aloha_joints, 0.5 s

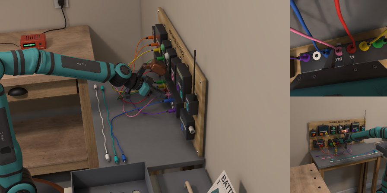R joints -29 -5 119 -53 17 61, 692 283 70, 82 17 -55, -21 98 0, 22. Camera 698 -1391 1088, -4 85 -52, 100 3 -3
[-0.499, -0.094, 2.082, -0.931, 0.304, 1.070, 0.20]

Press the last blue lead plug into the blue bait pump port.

[-0.513, -0.146, 2.100, -0.907, 0.363, 1.065, 0.20]
